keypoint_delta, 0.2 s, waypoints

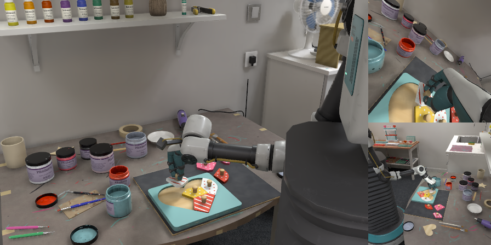R -25 594 951, 1 100 0, -45 0 89, 11, tips 14 32 125, 24 58 126, 7 59 126, -10 40 62, -22 39 56. Base. Camera 675, 0 40 92, 100 1 0

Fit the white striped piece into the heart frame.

R493519497494500510503499489t500504499i500498500m500498500r500500500l501500501 B500500500
